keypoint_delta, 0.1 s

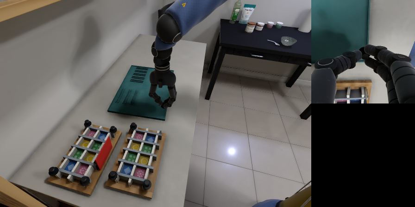R 52 547 570, 8 100 -3, 97 -8 -23, 4, tips 0 -14 177, 15 11 178, -15 14 179. Base. Camera 623, 2 70 71, 100 -3 0

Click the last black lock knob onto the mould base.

R493492451506499497497499499t500509497i500495498m500492498 B500500500
